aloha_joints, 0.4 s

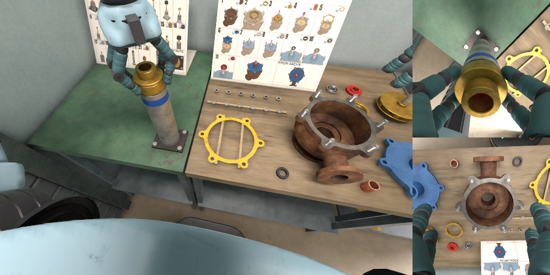R joints 136 61 -101 99 -62 115 132, 402 -300 1120, 0 0 -100, 0 100 0, 112, tips 19 -66 131, 19 66 131, -19 66 131, -19 -66 131. L joints 114 53 -79 115 117 -110 -160, 371 186 1064, 0 0 -100, 67 -75 0, 46, tips 19 30 131, 19 -31 131, -19 -31 131, -19 30 131. Torso joints 602. Base. Camera 120 14 1287, 52 11 -85, 21 -98 0
[1.982, 0.923, -1.382, 2.002, 2.035, -1.918, -2.797, 0.41, 0.019, 0.030, 0.131, 0.019, -0.031, 0.131, -0.019, -0.031, 0.131, -0.019, 0.030, 0.131, 2.377, 1.061, -1.763, 1.726, -1.085, 2.011, 2.307, 1.00, 0.019, -0.066, 0.131, 0.019, 0.066, 0.131, -0.019, 0.066, 0.131, -0.019, -0.066, 0.131, 0.602, 0.000, 0.000, 0.000]

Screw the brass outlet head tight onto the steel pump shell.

[2.013, 0.924, -1.418, 2.000, 2.047, -1.903, -2.389, 0.54, 0.019, 0.038, 0.131, 0.019, -0.038, 0.131, -0.019, -0.038, 0.131, -0.019, 0.038, 0.131, 2.377, 1.061, -1.763, 1.726, -1.085, 2.011, 2.307, 1.00, 0.019, -0.066, 0.131, 0.019, 0.066, 0.131, -0.019, 0.066, 0.131, -0.019, -0.066, 0.131, 0.602, 0.000, 0.000, 0.000]
